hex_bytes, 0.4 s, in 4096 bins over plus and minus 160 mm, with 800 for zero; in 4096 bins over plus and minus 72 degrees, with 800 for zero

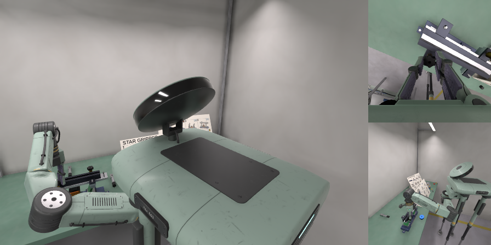R -550 556 740, 0 100 0, 59 0 81, 26. Base. Camera 1580, 1 33 94, 100 -3 0

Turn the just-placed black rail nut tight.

7FF7FF7FB800800810FFB800800800
